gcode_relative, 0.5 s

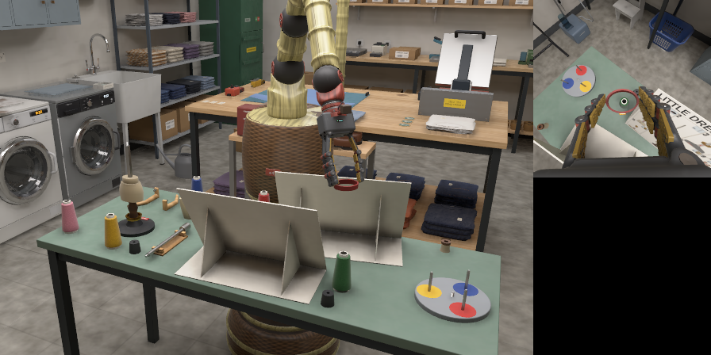R 662 358 335, 42 32 -85, 60 -80 -1, 67. Base. Camera 1934 560 805, -89 -30 -35, -32 95 1

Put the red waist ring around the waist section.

G91 G1 X38.6 Y-112.8 Z21.8 A-0.4 B0.5 C-5.8 S57.3
